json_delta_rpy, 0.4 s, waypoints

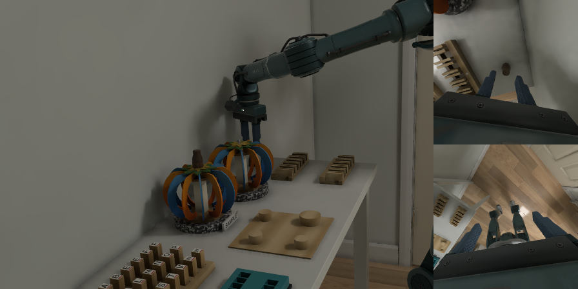R 346 -72 406, 0 0 -100, 0 -100 0, 110. L 492 484 75, -1 0 -100, 99 12 -1, 42. Base. Camera -858 1257 518, 87 -42 -27, -46 -89 -8

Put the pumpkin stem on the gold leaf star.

{"right": {"position": {"x": -0.4, "y": -0.2, "z": 0.1}}, "left": {"position": {"x": 0.6, "y": -1.2, "z": -58.8}, "rotation": {"roll": 0.2, "pitch": -0.3, "yaw": 0.5}}, "base": {"forward": -0.2, "left": 0.2, "turn_left": 0.0}}
